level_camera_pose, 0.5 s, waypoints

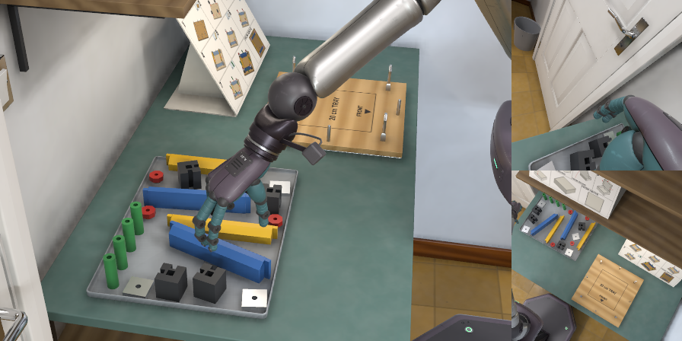R -29 770 943, 0 100 0, -85 1 -53, 88, tips 15 -5 124, 24 96 126, 6 99 125, -10 40 66, -21 39 60. Base. Camera 1755, 0 57 82, 100 0 0
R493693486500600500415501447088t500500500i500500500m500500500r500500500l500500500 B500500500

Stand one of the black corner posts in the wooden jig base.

R483708493500600500439500421061t500513500i500490500m500486500
